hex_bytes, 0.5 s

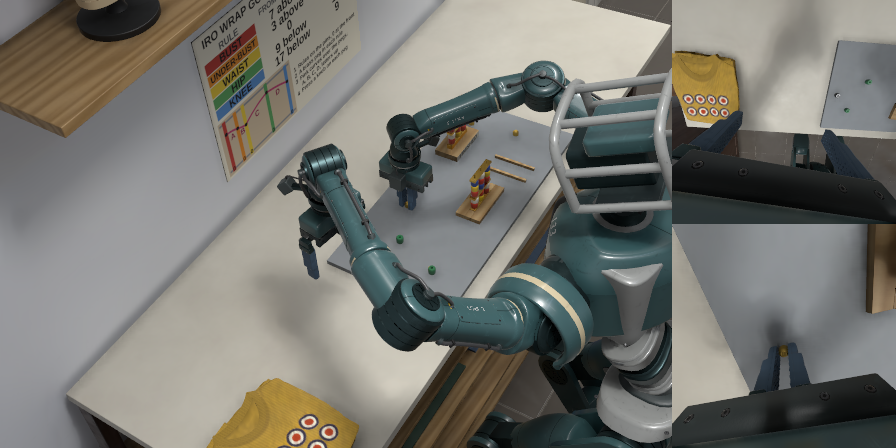R 15 1457 1451, 0 100 0, 83 0 -56, 13. L -121 1202 1086, 0 100 0, 68 0 73, 110. Base. Camera 2289, -7 72 69, 99 10 0

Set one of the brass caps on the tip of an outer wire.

93C9704FB800800800FED800800800800800800000800800800
